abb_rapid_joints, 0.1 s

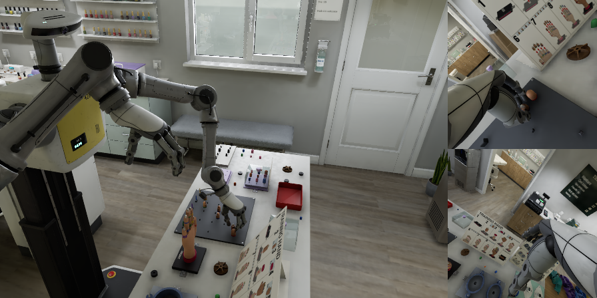R joints 70 75 -25 117 -100 102 -128, 515 -259 573, 0 0 -100, 100 0 0, 104, tips 9 -10 133, 25 112 135, 7 113 135, -11 113 131. L joints 69 42 -124 90 -2 -33 121, 620 159 24, 0 0 -100, -96 29 0, 22, tips 15 -32 134, 26 -70 136, 7 -70 135, -11 -43 71. Torso joints 886. Base. Camera 811 -812 951, -20 85 -49, 97 24 1
T_ROB_R: MoveAbsJ [69.5,75.2,-25.1,117.2,-99.8,101.6,-127.5], vmax, fine, tool0;
T_ROB_R: g_MoveTo 103.7;
T_ROB_R: Set_thumb [8.8,-10.0,133.1];
T_ROB_R: Set_index [24.9,112.2,134.9];
T_ROB_R: Set_middle [6.5,112.7,135.3];
T_ROB_R: Set_ring [-11.4,113.1,131.3];
T_ROB_L: MoveAbsJ [68.6,42.3,-123.8,90.1,-1.7,-33.4,121.5], vmax, fine, tool0;
T_ROB_L: g_MoveTo 22.0;
T_ROB_L: Set_thumb [15.4,-31.6,134.2];
T_ROB_L: Set_index [25.6,-69.7,135.5];
T_ROB_L: Set_middle [6.5,-69.8,135.2];
T_ROB_L: Set_ring [-11.0,-43.2,71.5];
Set_torso [885.7];
Set_base [0.0,0.0,0.0];

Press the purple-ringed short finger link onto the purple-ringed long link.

T_ROB_L: MoveAbsJ [68.2,42.2,-123.5,89.6,-2.0,-33.3,121.4], vmax, fine, tool0;
T_ROB_L: g_MoveTo 21.7;
T_ROB_L: Set_thumb [15.3,-31.7,134.2];
T_ROB_L: Set_index [26.1,-69.3,135.3];
T_ROB_L: Set_middle [6.5,-69.6,135.1];
T_ROB_L: Set_ring [-11.0,-43.2,71.6];
Set_base [0.0,-0.1,0.0];
